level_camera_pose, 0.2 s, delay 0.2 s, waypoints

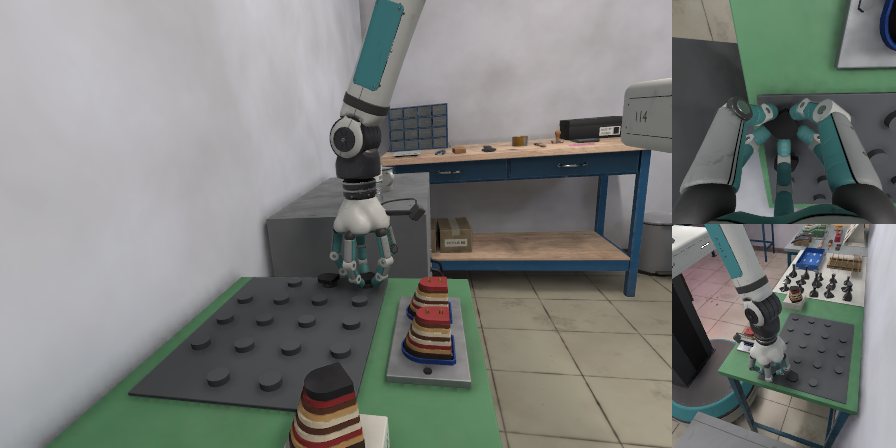R 31 283 682, 0 100 0, -93 0 -36, 34, tips 0 -26 147, 24 -8 147, 15 20 147, -15 20 146, -24 -8 147. Base. Camera 303, -2 26 97, 100 9 0
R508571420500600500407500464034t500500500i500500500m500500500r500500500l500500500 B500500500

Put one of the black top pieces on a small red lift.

R508565420500600500407500464017t500510496i486504494m493490494r508489494l514504494 B499500500
